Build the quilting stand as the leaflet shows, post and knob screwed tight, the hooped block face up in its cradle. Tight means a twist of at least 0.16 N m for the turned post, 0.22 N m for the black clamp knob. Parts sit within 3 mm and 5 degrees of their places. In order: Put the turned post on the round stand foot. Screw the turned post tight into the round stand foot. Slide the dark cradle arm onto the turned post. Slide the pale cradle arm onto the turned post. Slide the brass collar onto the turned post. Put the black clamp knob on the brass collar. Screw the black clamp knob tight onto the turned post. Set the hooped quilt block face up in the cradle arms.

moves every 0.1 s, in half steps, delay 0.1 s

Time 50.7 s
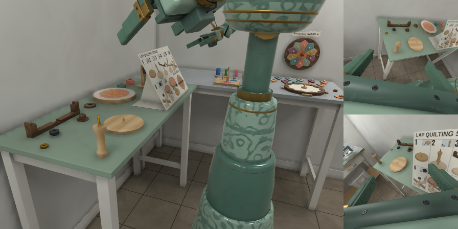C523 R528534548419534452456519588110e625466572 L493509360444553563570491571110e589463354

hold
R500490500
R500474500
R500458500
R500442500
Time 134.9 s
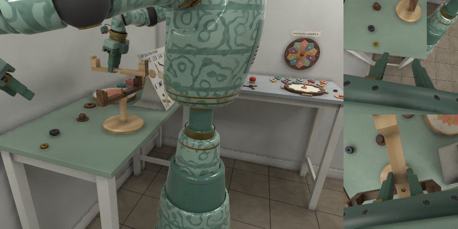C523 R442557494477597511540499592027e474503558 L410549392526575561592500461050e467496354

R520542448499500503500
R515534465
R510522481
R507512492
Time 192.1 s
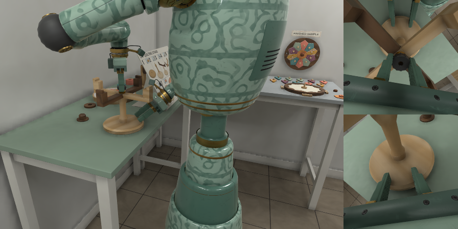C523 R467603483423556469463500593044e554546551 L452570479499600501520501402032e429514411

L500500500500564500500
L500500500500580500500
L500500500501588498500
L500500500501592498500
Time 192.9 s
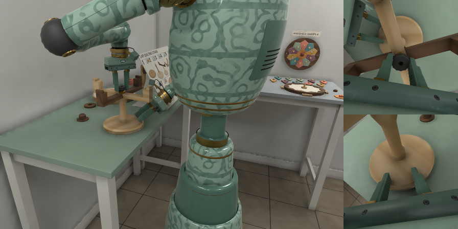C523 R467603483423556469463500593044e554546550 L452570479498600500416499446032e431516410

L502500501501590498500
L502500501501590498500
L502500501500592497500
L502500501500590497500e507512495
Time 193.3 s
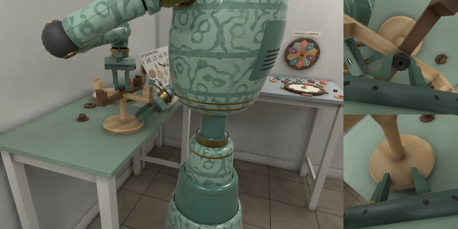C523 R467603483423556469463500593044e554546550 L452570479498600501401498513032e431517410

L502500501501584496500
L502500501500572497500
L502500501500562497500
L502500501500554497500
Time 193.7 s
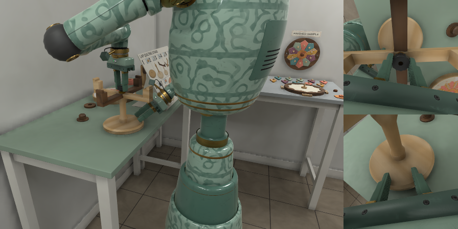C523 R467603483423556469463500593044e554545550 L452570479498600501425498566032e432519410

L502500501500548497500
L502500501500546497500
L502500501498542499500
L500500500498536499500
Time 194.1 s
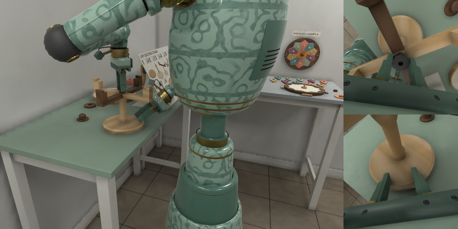C523 R467603483423556469463500593044e554545550 L452570479499600501452498588032e433520409

L501500498498528499500
hold
hold
hold
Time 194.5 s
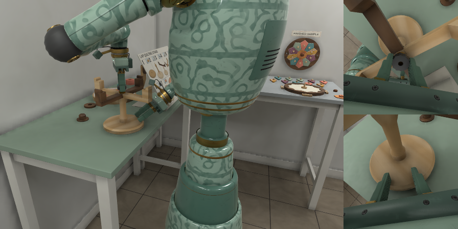C523 R467603483423556469463500593044e554545550 L452570480499600501465498594032e433520410

L501500498498504499522
hold
L500500497500502500500
hold
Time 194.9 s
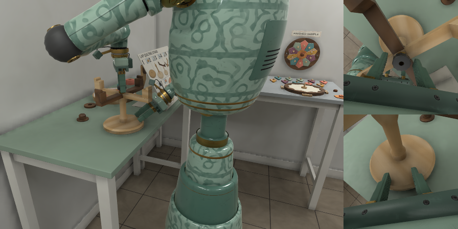C523 R467603483423556469463500593044e554545550 L452570479500600501467499594054e433520410

R505502507 L500490500
R510492516 L499474502e495492506
R514474526 L499454502
R522456535 L502432501
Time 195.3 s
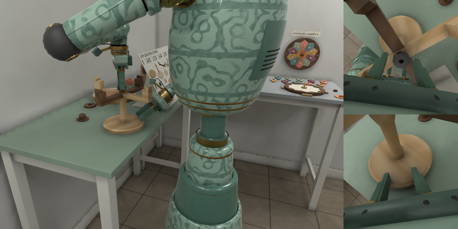C523 R468601485424557469463500593044e555545552 L452567479499600501467499594054e432519410

R530446545501502498500 L500418500
R533436553 L501416498
R534430559500502497500 L501430498
R531428562500502497500 L500450500
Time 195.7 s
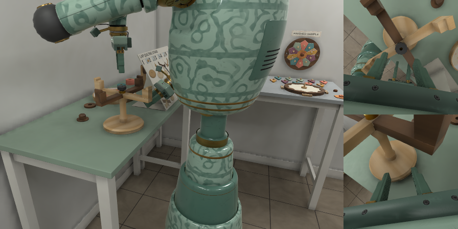C523 R476587498424558471464500593044e562534567 L452548479499600502467498594054e426505413

R525426562500504494500 L500470500
R520428563501506490500 L500488500
R514428566503510487500
R510428567505512486500
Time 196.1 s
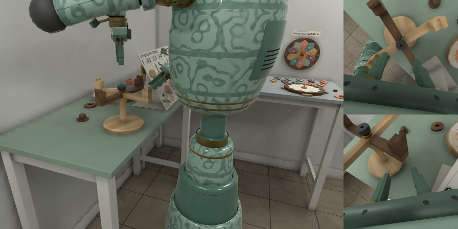C523 R480573510426562474468501595044e566523577 L452544479499600501467499594054e425502413

R504428568503512484500
R500430569503514481500
R495430570503516479500
R489430570503516479500
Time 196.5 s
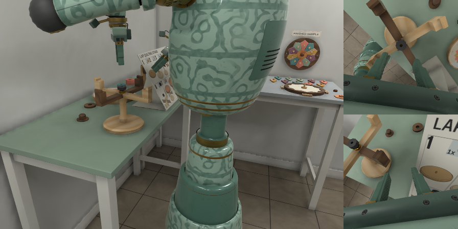C523 R481558525433572483478502597044e567506586 L452544479500600501467499594054e425502413

R483434573504516480500
R475438574505516483500
R464444575503516484500
R454450574502516486500
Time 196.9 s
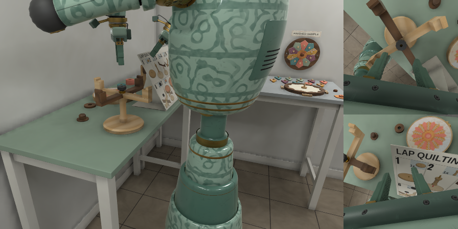C523 R475543543444582494491502600044e564486589 L452544479499600501467499594054e425502413

R448458571504514490500
R442464569502512494500
R440470565502512494500
R445476556501512496500
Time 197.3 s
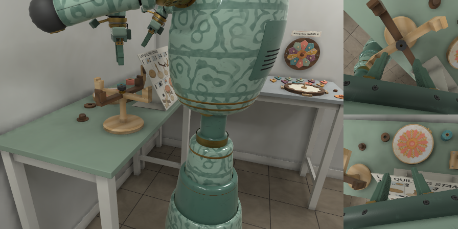C523 R464536557448586500500501600044e559480589 L452544479499600501467499594054e425502413

R459482544501508498500
R472486532501506498500
R484492518
hold
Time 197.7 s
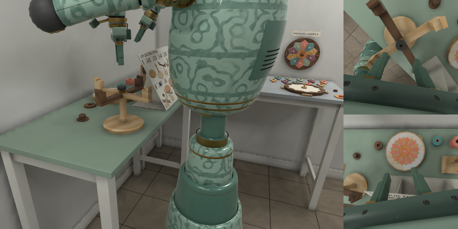C523 R456532566450587503506500600044e552477587 L452544479500600501467499594054e425502413

R500500500
hold
hold
B501497503
B504490511
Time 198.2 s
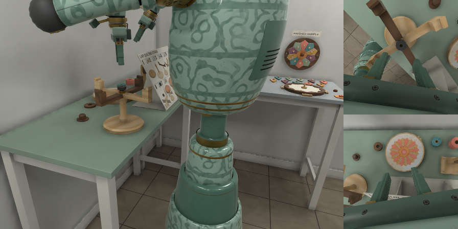C523 R455532566450587503506500600044e552477587 L452544479500600501467499594054e425502413

B509479523
R502500504500500500500 B514469536
B519460546
B523452554
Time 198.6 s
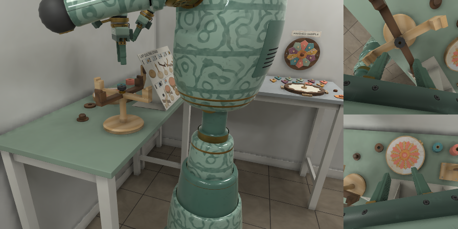C523 R450532569450587499498499600044e546477596 L454544482499600501459498591054e430502414

B525447561
B527444565
B528442566
B527443565
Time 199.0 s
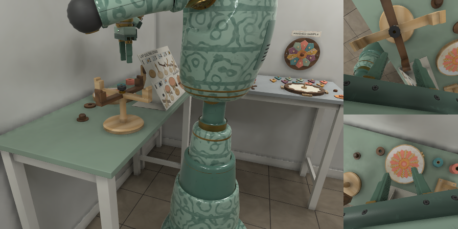C523 R436532576451587490479499598044e526477618 L456544491499600501443498582054e445502419

B526446562
B523451557
B520458549
B516466538
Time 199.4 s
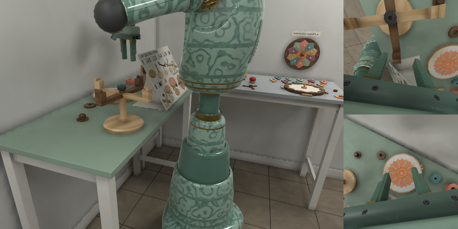C523 R421532579454587481461500592044e501477638 L457544500499600501428499570054e460502427

B511476527
B505487515
hold
hold
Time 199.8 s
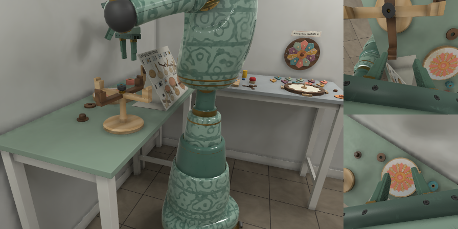C523 R415532580456587478455500589044e488477645 L456544503499600501424499565054e466502432

hold
hold
hold
R501500502
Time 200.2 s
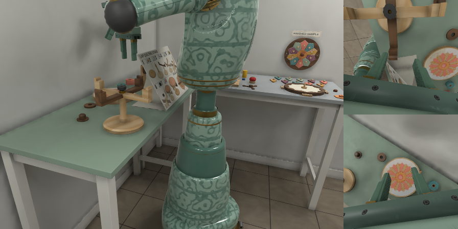C523 R416532579455587478455500589044e488477645 L456544503499600501424499565054e466502432

hold
hold
hold
hold
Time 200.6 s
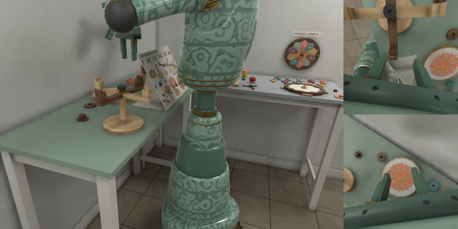C523 R416532579455587478455500589044e488477646 L456544503499600501424499565054e466502432

R503514508500502500470 L494510508500506500460
R503530516501506497500 L484524516500512500500
R501550527501510496500 L473540528500518500500
R501568535502512493500 L464554537501524502500
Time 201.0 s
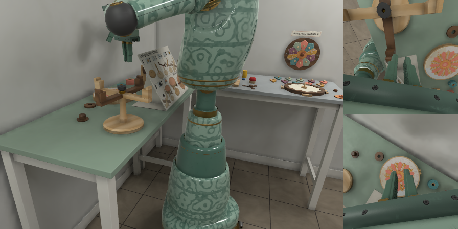C523 R416536582456587480458500591014e489479646 L454548505499600501428499569014e466504434

R503582541502514493500 L456564546501530502500
R502588546502516493500 L451570550501532502500
R504594549502516493500 L449574551501534502500
R503594547502516493500 L449574551501536502500
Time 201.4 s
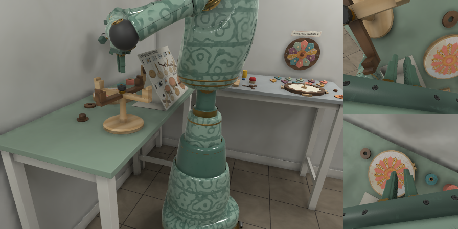C523 R416555591459590485468501595014e490487647 L444562515500600500445499584014e465516445

R505592547502518493500 L450574552501536502500e513556571
R505592547504518492500 L450574552501534504500
R505592547504516492500 L449574551501534504500
R504590545502516493500e497536484 L451572548501534504500
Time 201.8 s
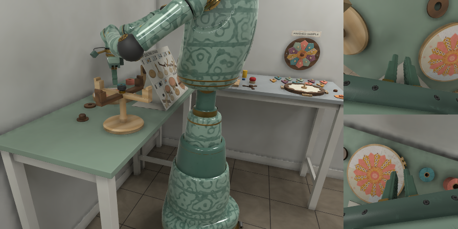C523 R417576602463593492481500598014e491497646 L433579526500600500469500595014e467527461

R504582539503514495500 L459568543501528504500
R502572531503510497500 L467562534501522504500
R501554515 L481548519501514504500
R501534504500502500500 L493534504
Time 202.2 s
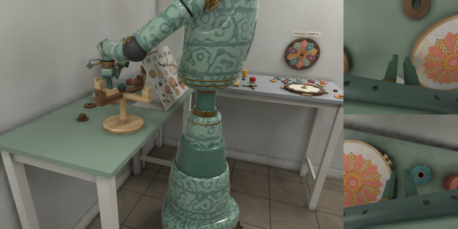C523 R417594610466594497490500599014e491505642 L425594534500600499488500599014e468530476

R502516499 L497518499501500502500
hold
hold
hold
R501512497 L501514502
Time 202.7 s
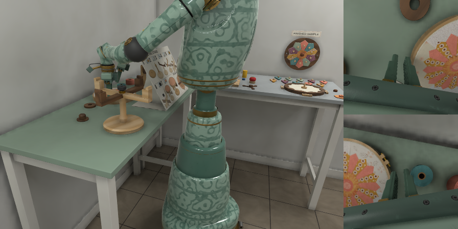C523 R417597610466594497490500600014e491508641 L424597535499600500489500599014e469531479

R503528495 L501530504
R502540493 L501542504
R500544494 L501546504
R501536491 L501538508
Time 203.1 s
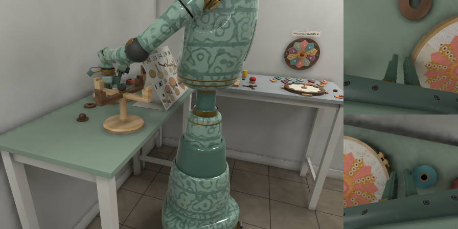C523 R418603609466594497490500599014e490511638 L424603535499600500489500599014e470532482

R502526487 L500524513
R501512485 L499510517
R503502484 L499502515
R503498489 L499500509
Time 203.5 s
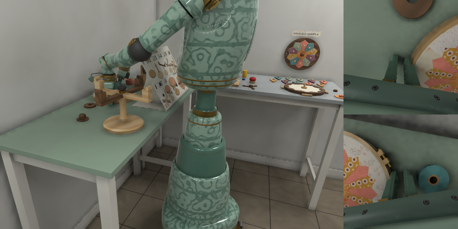C523 R418609606466594497490500599014e489515634 L424609538499600500489500599014e471532488

hold
hold
R501486489 L502486506
R501472489 L501472504
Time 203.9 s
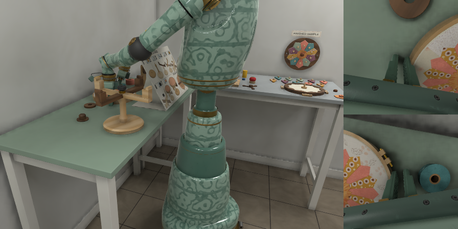C523 R418609606466594498491499600013e489515634 L424609538499600499489501599013e471532489

R503454489 L501454504
R501438485 L500438500
R497424472 L498424488
R494416456e486452509 L493416473
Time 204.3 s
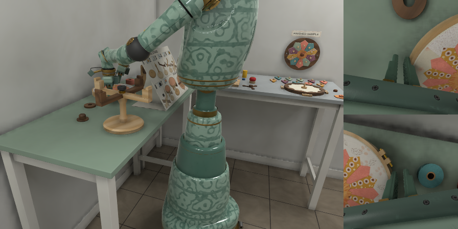C523 R418600605466594498491499600013e489510638 L424600538499600499489501599013e470531484

R491416442 L488414458
R489418434 L487416449
R487420429 L488418445
R488420426 L487420443
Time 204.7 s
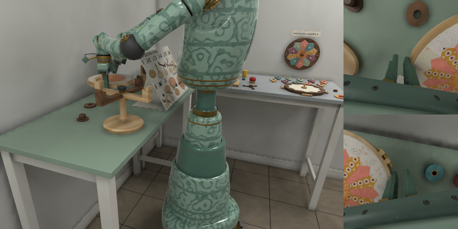C523 R415583596466594498491498600013e486501638 L421583528498600499489501599013e466528471

R490420425 L487420441
R492422425 L490422438
R496426419 L498426435
R505430414 L504430429
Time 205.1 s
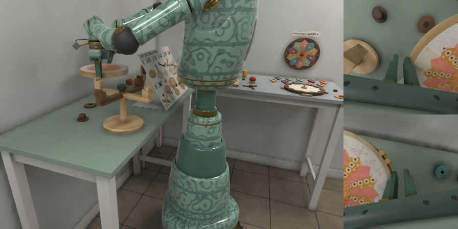C523 R412566582466594498491498600013e480493632 L419566514498600499489501599013e463521458

R516438408 L513438424
R525448405e477462455 L522448421
R536460404 L534460419
R544470403 L542472418
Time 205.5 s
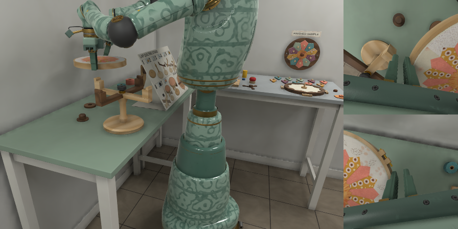C523 R414554565465594499491498600013e474485623 L421554497498600499489501599013e465513441

R553484405 L551484418
R560494406 L556492420
R563500410 L561502423
R565504411 L561506425
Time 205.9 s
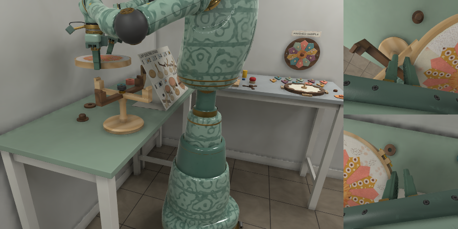C523 R424550546465594499491498600013e471481612 L431550478498600499489501599013e476508423

R566506413 L562506427
R566508413 L565506428
R563508416 L561508431
R560506421 L556508435
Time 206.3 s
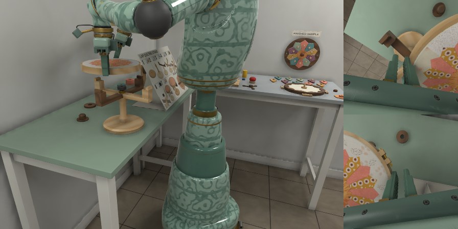C523 R438552528465594499491498600013e468481598 L444552460498600499489501599013e493502407

R549508433 L548510446
R539514445 L537512460
R525518460 L522516476
R515518474 L511518488
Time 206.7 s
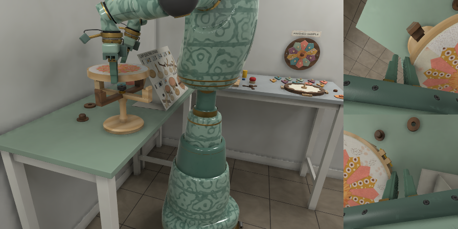C523 R447555515466594499491498600013e469482585 L454555447498600498489501599013e507489399

R508510485 L506510498
hold
hold
R507506496 L504508511
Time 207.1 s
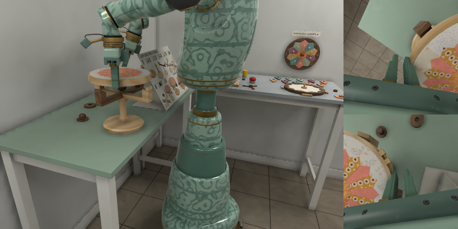C523 R449558512466594498491499600013e469484583 L455557444498600498490502599013e509487398

R507514496499498498500 L504516513
R506516494 L504518513504500499500
R506514492 L504516511
R505512490 L504514511
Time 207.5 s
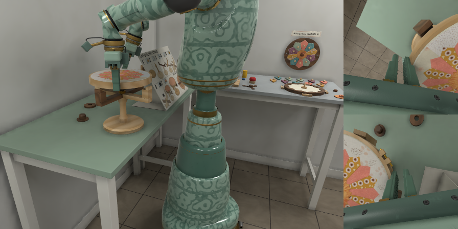C523 R449560513466594499491498600013e469486582 L455560445498600498490501599012e508489399

R505512490 L502512512
R507510489 L502512512
R505512490 L502514512
R504514488 L501516510
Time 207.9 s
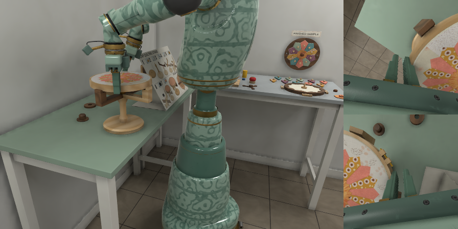C523 R449563513466594499491498600012e469488582 L455563445498600498490501599012e508490399

R504516488 L501518510
hold
hold
hold
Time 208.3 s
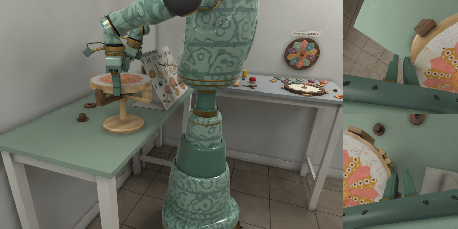C523 R449564513465594499491498600012e470488582 L455564445498600499490501599012e508490399

R503508497 L503510501
R502502506 L502504493
R500490513 L502490487
R498474520 L504470482
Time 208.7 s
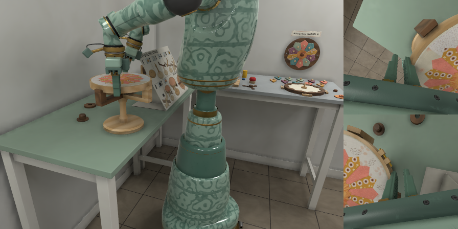C523 R449564514466594498490499600014e469488584 L455564444499600500490500599014e509488398

R501456521 L507456483
R500448519 L505448484
R499456515 L501456485
R499470511 L501470489
